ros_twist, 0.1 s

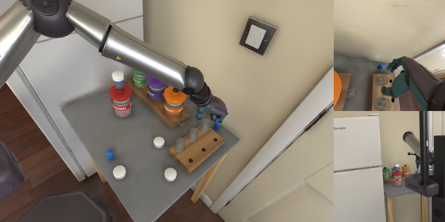R 648 -374 102, 0 0 -100, 74 -67 0, 53, tips 15 13 124, 24 81 125, 6 82 125, -10 40 66, -21 39 60. Camera 171 -468 630, 58 34 -74, 57 -82 7

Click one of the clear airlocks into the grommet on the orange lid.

twist: {linear: {x: -0.010, y: -0.001, z: -0.078}, angular: {x: 0.00, y: 0.00, z: 0.00}}
gripper: {position: 0.046}
thumb: {thumb_x: -0.002, thumb_y: 0.061, thumb_z: -0.002}
index: {index_x: 0.000, index_y: -0.052, index_z: 0.000}
middle: {middle_x: 0.000, middle_y: -0.054, middle_z: -0.002}
ring: {ring_x: 0.000, ring_y: 0.000, ring_z: 0.000}
little: {little_x: 0.000, little_y: 0.000, little_z: 0.000}
